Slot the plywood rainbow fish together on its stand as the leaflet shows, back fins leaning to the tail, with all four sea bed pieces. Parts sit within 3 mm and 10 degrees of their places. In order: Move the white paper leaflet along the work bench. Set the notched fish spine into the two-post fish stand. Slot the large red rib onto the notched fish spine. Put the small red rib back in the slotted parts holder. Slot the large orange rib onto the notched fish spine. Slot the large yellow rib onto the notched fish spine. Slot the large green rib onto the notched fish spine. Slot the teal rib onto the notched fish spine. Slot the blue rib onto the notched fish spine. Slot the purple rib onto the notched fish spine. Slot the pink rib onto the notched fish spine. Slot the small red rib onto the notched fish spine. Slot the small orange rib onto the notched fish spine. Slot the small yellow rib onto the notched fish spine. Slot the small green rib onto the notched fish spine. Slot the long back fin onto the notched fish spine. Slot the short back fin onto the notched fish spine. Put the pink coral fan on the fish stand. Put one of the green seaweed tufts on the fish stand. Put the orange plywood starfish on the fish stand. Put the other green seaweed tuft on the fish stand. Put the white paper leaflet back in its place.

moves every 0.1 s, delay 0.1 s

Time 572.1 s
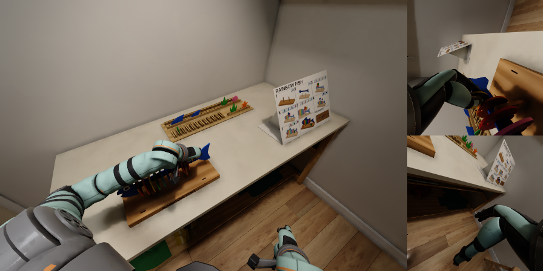C542 R547641279500600500551500586081t513489603i518588605m503589606e578623204 L481622352478585547410501457000t512468605i518455605m503455605e402599297 E530537

L501494499
L502490497
L505492492498499498500
L508495486495498497500
L510497482494499497500
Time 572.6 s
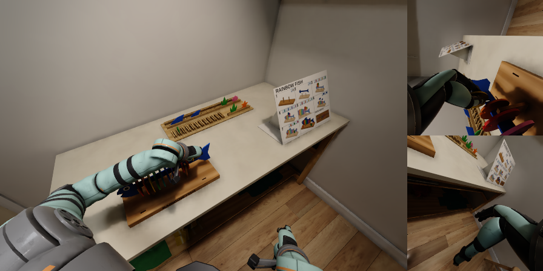C542 R547641279500600500551500586081t513489603i518588605m503589606e578623204 L482620350480587545410502456000t512468605i518455605m503455605e403599298 E530537

L510499482494499496500
L509504484494499496500
L507510487495499497500
L505519491
L502526495499500500500e503514485
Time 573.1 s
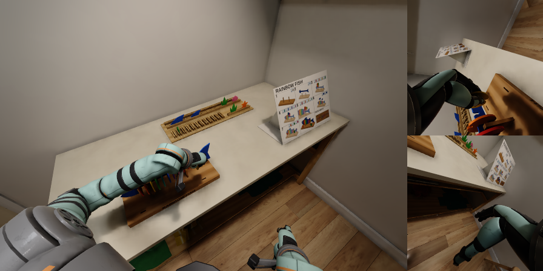C542 R547641279500600500551500586081t513489603i518588605m503589606e578623204 L487623342484592536411503454000t512468605i518455605m503455605e405602297 E530537

L501528498e502512485
L500528499
L499526499
L500521499
L500511499
